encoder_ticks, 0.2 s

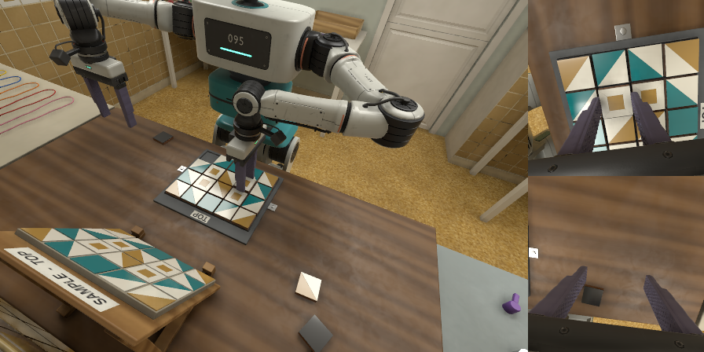R joints 103 60 -91 118 -79 96 -121, 390 -254 128, 0 0 -100, 0 -100 0, 90. L joints 87 44 -91 125 -94 89 -9, 353 149 35, 0 0 -100, 100 0 0, 47. Torso joints 351. Base. Camera 792 361 555, -66 -24 -71, -42 90 9
3218,2729,1012,3392,1145,3137,668,90,3035,2548,1012,3469,981,3057,1947,47,351,0,0,2048

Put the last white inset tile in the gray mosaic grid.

3218,2729,1012,3392,1145,3137,669,90,3031,2547,1010,3469,976,3055,1948,62,351,0,0,2048
